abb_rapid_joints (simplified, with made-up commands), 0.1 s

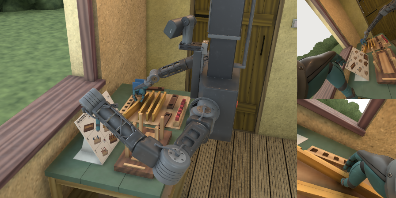R joints 78 77 -104 85 77 -28 30, 565 -520 80, 2 12 -99, 98 -17 0, 28, tips 15 25 124, 23 68 125, 6 68 126, -10 41 66. L joints 95 85 -73 107 128 -68 -37, 470 328 433, 13 -23 -96, -48 84 -26, 96, tips 15 12 123, 21 -106 124, 4 -106 125, -13 -107 122. Torso joints 398. Base. Camera -53 1332 1104, 25 -85 -46, -96 -28 0
T_ROB_R: MoveAbsJ [78.0,77.3,-103.7,85.5,77.4,-27.9,29.8], v10, fine, tool0;
T_ROB_R: g_MoveTo 27.8;
T_ROB_R: Set_thumb [14.6,25.2,124.2];
T_ROB_R: Set_index [23.3,67.9,125.1];
T_ROB_R: Set_middle [6.4,68.2,125.5];
T_ROB_R: Set_ring [-9.9,40.5,65.7];
T_ROB_L: MoveAbsJ [95.3,85.4,-73.2,107.4,127.9,-68.0,-37.1], v10, fine, tool0;
T_ROB_L: g_MoveTo 96.0;
T_ROB_L: Set_thumb [15.1,12.0,123.1];
T_ROB_L: Set_index [21.1,-105.7,124.2];
T_ROB_L: Set_middle [4.0,-106.3,125.3];
T_ROB_L: Set_ring [-12.5,-106.8,121.6];
Set_torso [397.7];
Set_base [0.0,0.0,0.0];

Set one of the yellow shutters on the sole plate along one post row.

T_ROB_R: MoveAbsJ [76.4,76.2,-104.0,84.0,77.0,-25.9,30.3], v150, fine, tool0;
T_ROB_R: Set_thumb [14.7,25.3,124.2];
T_ROB_R: Set_ring [-9.9,40.5,65.8];
Set_base [-0.1,0.0,0.0];
